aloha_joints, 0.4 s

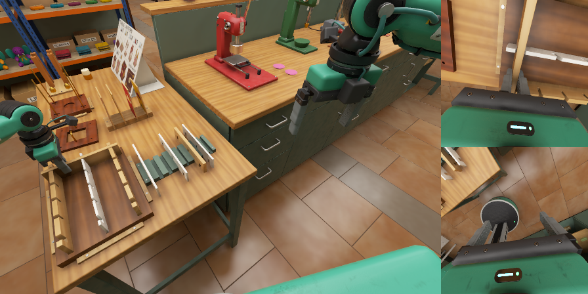R joints 134 65 -108 127 -63 97 -119, 405 -295 306, 0 0 -100, 0 -100 0, 110. L joints 85 55 -92 87 88 -83 -36, 640 387 58, 0 -1 -100, -93 -37 0, 12. Torso joints 578. Base. Camera 133 -18 570, 68 -15 -72, -22 -98 0
[1.477, 0.958, -1.611, 1.512, 1.527, -1.446, -0.630, 0.11, 2.330, 1.142, -1.878, 2.222, -1.093, 1.698, -2.080, 1.00, 0.578, 0.000, 0.000, 0.000]

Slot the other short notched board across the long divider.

[1.478, 0.957, -1.614, 1.517, 1.520, -1.448, -0.624, 0.22, 2.331, 1.142, -1.878, 2.222, -1.093, 1.698, -2.080, 1.00, 0.578, 0.000, 0.000, 0.000]
